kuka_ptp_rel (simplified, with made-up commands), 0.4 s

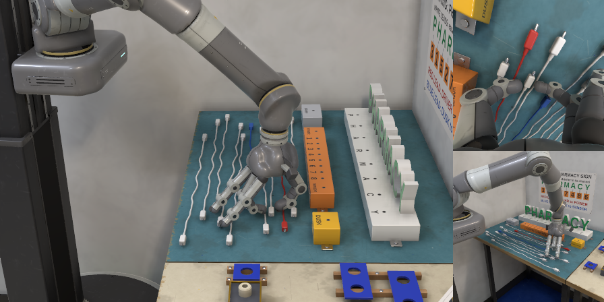R joints 49 66 43 98 130 -54 12, 575 -164 806, -5 -2 -100, -86 -51 5, 21, tips 0 -23 158, 30 122 160, 0 21 160, -30 125 157. Torso joints 838. Base. Camera 768 -1593 1660, -18 88 -44, 98 18 -3

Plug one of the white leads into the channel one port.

GRIP(10.0)
SET_thumb({thumb_x 0.0, thumb_y 6.0, thumb_z -0.7})
SET_index({index_x 0.0, index_y -1.0, index_z 1.0})
SET_middle({middle_x 0.0, middle_y -6.1, middle_z -0.6})
